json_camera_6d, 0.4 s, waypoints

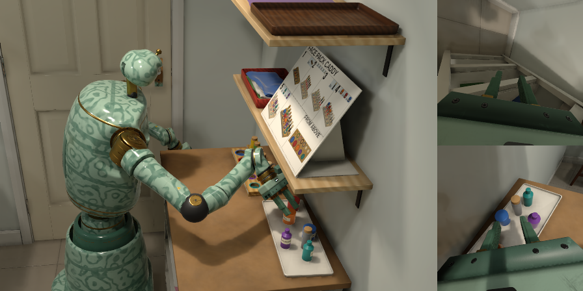R 246 215 1713, 58 80 -11, -63 37 -68, 42. L -133 104 2449, 52 70 49, 84 -53 -14, 35. Base. Camera 1896, 4 -88 -48
{"right": {"position": [0.246, 0.215, 1.713], "rotation": [0.510, -0.468, -0.722, -0.631, 0.367, -0.684], "gripper": 0.042}, "left": {"position": [-0.133, 0.104, 2.449], "rotation": [-0.162, -0.483, 0.861, 0.836, -0.530, -0.140], "gripper": 0.035}, "base": [0.000, 0.000, 0.000]}

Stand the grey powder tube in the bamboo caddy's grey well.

{"right": {"position": [0.281, 0.270, 1.681], "rotation": [0.488, -0.470, -0.735, -0.660, 0.353, -0.663], "gripper": 0.042}, "left": {"position": [-0.133, 0.104, 2.449], "rotation": [-0.163, -0.483, 0.860, 0.836, -0.530, -0.140], "gripper": 0.035}, "base": [0.000, 0.000, 0.000]}
